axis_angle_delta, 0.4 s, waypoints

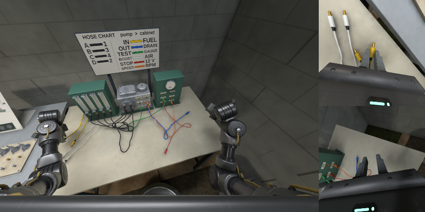R 547 -337 187, 57 -23 -79, -60 -77 -21, 25. L 429 634 53, -19 23 -96, 68 73 4, 13. Base. Head 0 48. Camera 129 0 718, 67 0 -74, 0 -100 0

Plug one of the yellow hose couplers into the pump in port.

right position: 0.0 0.0 0.0
left position: -1.2 -2.3 0.7; rotation: 0.11 -0.04 -0.99 17.5; gripper: 0.0
base: 0.0 0.0 0.0
